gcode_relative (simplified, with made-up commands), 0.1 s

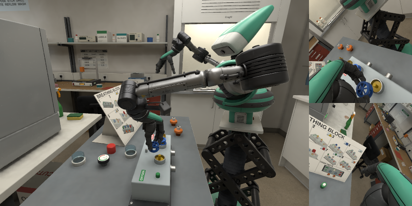R 428 40 358, 0 0 -100, 100 0 0, 96, tips 15 -12 123, 21 106 124, 4 106 125, -13 107 122, -28 104 102. L 247 518 151, -1 -1 -100, 5 100 -1, 29, tips 15 -23 124, 24 -66 126, 6 -67 125, -10 -42 56, -22 -42 51. Base. Camera 17 945 438, 46 -85 -28, -88 -48 1

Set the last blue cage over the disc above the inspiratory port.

T2 G91 G1 X-2.9 Y-1.8 Z-8.6 A-0.2 B0.0 C-0.8 S13.9
